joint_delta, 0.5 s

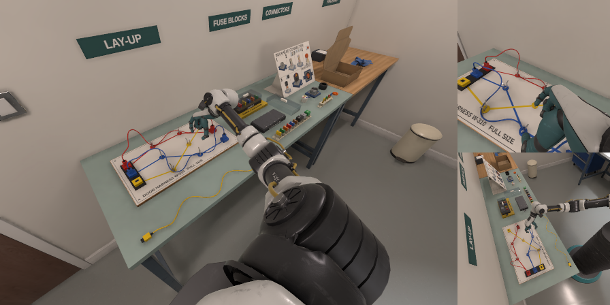R joints 32 44 70 62 -73 -2, 545 -487 140, 1 37 -93, 100 -9 -2, 39, tips 16 9 118, 16 82 118, 7 44 74, -10 40 66, -21 39 59. Torso joints 435. Base. Head -52 45. Camera 42 -71 680, 43 -55 -72, -79 -62 0

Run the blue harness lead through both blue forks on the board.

R412389655346504535480t501514488i501487490m500500500r500500500l500500500 B500500500 E501500
